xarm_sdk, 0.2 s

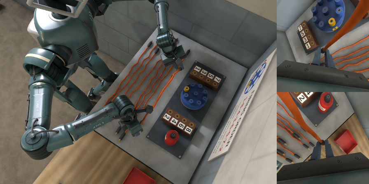R 458 -292 172, 27 -9 -96, 71 -65 26, 14. L 551 108 128, 50 2 -87, -73 -52 -44, 14. Base. Camera 532 -551 1139, -12 41 -90, 94 34 3
right.set_servo_cartesian([458.0, -291.7, 171.8, 164.5, -6.5, 49.6])
right.set_gripper_position(112)
left.set_servo_cartesian([551.4, 107.7, 128.2, -153.2, -14.0, -61.8])
left.set_gripper_position(111)
base.move(0.0, 0.0, 0.0)

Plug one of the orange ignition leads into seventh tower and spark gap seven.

right.set_servo_cartesian([470.9, -239.9, 183.1, 167.1, -18.0, 42.5])
right.set_gripper_position(0)
left.set_servo_cartesian([550.7, 107.5, 136.0, -158.8, -25.4, -48.8])
left.set_gripper_position(4)
base.move(-0.1, 0.0, 0.0)
